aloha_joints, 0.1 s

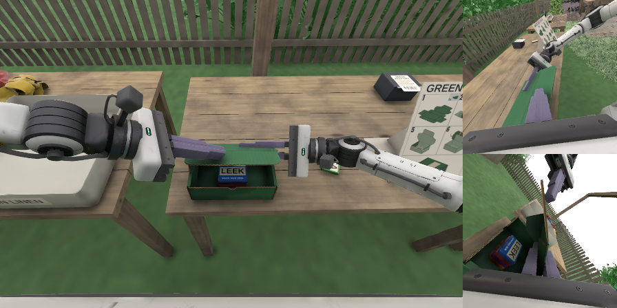R joints 47 48 -74 88 -23 38 -151, 488 -35 933, 18 97 -18, 69 1 72, 12. L joints 112 55 -128 132 -107 13 15, 406 29 1023, 29 -77 -57, -94 -35 -1, 0. Torso joints 400. Base. Head 0 53. Camera 144 0 1362, 61 0 -79, 0 -100 0
[1.962, 0.960, -2.228, 2.296, -1.860, 0.222, 0.259, 0.00, 0.820, 0.831, -1.288, 1.543, -0.407, 0.667, -2.643, 0.09, 0.400, 0.000, 0.000, 0.000, 0.000, 0.919]

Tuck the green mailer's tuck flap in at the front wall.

[1.829, 0.985, -2.170, 2.304, -2.030, 0.250, 0.346, 0.00, 0.820, 0.832, -1.287, 1.544, -0.405, 0.657, -2.635, 0.00, 0.400, 0.000, 0.000, 0.000, -0.003, 0.918]
